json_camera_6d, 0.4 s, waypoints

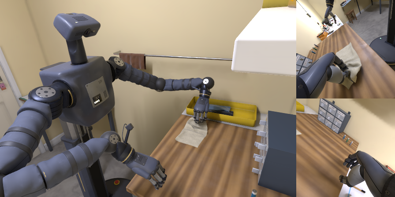R 23 294 657, 26 82 51, 91 -2 -42, 34, tips 15 23 124, 21 71 125, 4 71 125, -12 72 121, -28 74 109. L 284 125 1027, 2 88 47, 47 -42 78, 0, tips 12 -44 122, 17 -56 126, 4 -57 125, -13 -49 122, -27 -52 109. Base. Camera 768, -8 -89 -44
{"right": {"position": [0.023, 0.294, 0.657], "rotation": [0.331, -0.574, 0.749, 0.907, -0.025, -0.420], "gripper": 0.034, "thumb": [0.015, 0.023, 0.124], "index": [0.021, 0.071, 0.125], "middle": [0.004, 0.071, 0.125], "ring": [-0.012, 0.072, 0.121], "little": [-0.028, 0.074, 0.109]}, "left": {"position": [0.284, 0.125, 1.027], "rotation": [-0.883, -0.202, 0.423, 0.468, -0.420, 0.777], "gripper": 0.000, "thumb": [0.012, -0.044, 0.122], "index": [0.017, -0.056, 0.126], "middle": [0.004, -0.057, 0.125], "ring": [-0.013, -0.049, 0.122], "little": [-0.027, -0.052, 0.109]}, "base": [0.000, 0.000, 0.000]}

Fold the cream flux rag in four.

{"right": {"position": [0.023, 0.294, 0.657], "rotation": [0.331, -0.574, 0.749, 0.907, -0.025, -0.420], "gripper": 0.034, "thumb": [0.015, 0.023, 0.124], "index": [0.021, 0.071, 0.125], "middle": [0.004, 0.071, 0.125], "ring": [-0.012, 0.072, 0.121], "little": [-0.028, 0.074, 0.109]}, "left": {"position": [0.280, 0.115, 1.015], "rotation": [-0.883, -0.208, 0.420, 0.468, -0.411, 0.782], "gripper": 0.000, "thumb": [0.018, -0.064, 0.112], "index": [0.020, -0.038, 0.119], "middle": [0.005, -0.050, 0.122], "ring": [-0.013, -0.049, 0.122], "little": [-0.027, -0.052, 0.109]}, "base": [0.000, 0.000, 0.000]}
